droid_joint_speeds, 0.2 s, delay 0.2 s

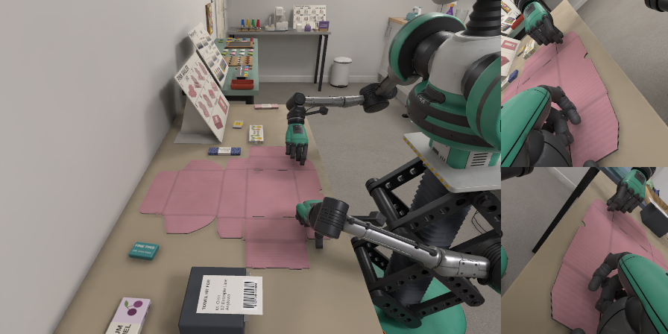R joints 7 43 -10 108 86 -81 -72, 374 -189 1, 0 16 -99, 0 99 16, 29, tips 16 16 107, 16 77 108, 6 43 75, -10 41 66, -21 39 59. L joints 6 28 -6 111 73 -89 -69, 374 149 1, 1 -16 -99, -1 99 -16, 28, tips 16 -17 106, 16 -77 108, 6 -43 75, -10 -40 67, -21 -39 60. Torso joints 242. Base. Camera 530 701 560, 2 -84 -55, -100 -2 0

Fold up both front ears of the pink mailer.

[0.01, 0.00, 0.00, 0.03, 0.00, -0.01, 0.04, 0.70, 0.000, 0.000, 0.000, 0.000, 0.000, 0.000, 0.000, 0.000, 0.000, 0.000, 0.000, 0.000, 0.000, 0.000, 0.000, 0.01, 0.00, 0.00, 0.02, 0.01, -0.01, 0.03, 0.70, 0.000, 0.000, 0.000, 0.000, 0.000, 0.000, 0.000, 0.000, 0.000, 0.000, 0.000, 0.000, 0.000, 0.000, 0.000, 0.000, 0.000, 0.000, 0.00]
